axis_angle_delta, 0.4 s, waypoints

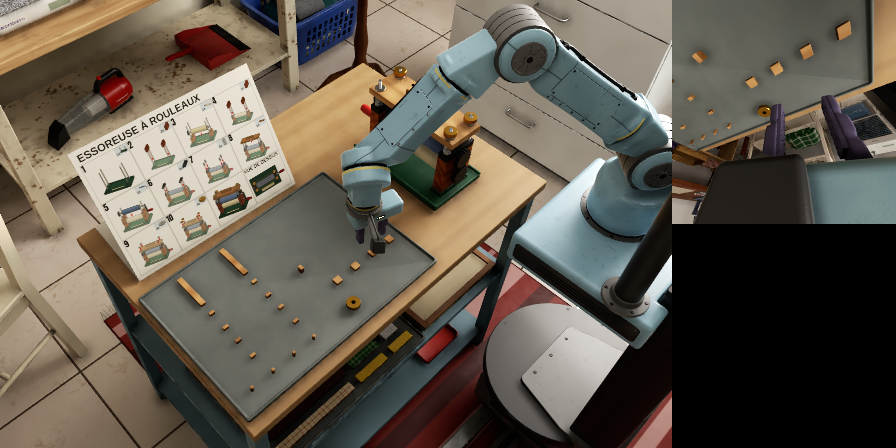R 376 456 116, -1 0 -100, -28 -96 0, 38. Base. Camera -169 1056 1168, 45 -43 -78, -69 -72 0

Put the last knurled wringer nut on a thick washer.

position: -4.8 7.4 -4.0; rotation: 0.01 -0.01 1.00 30.5
base: 0.0 0.0 0.0
